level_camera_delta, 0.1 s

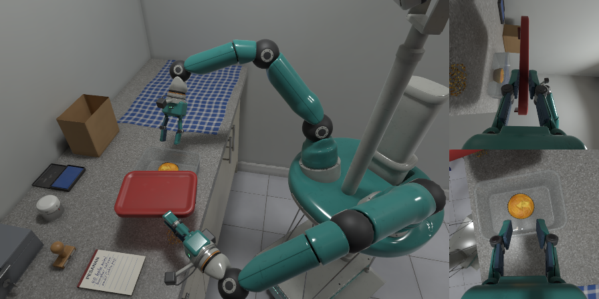R -192 631 753, -18 82 -54, -95 1 32, 42. L -146 639 427, -71 -5 71, 0 -100 -7, 16. Camera 759, 0 67 74, 100 0 0

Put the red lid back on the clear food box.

R506493531495488502460 L488510552501509500484
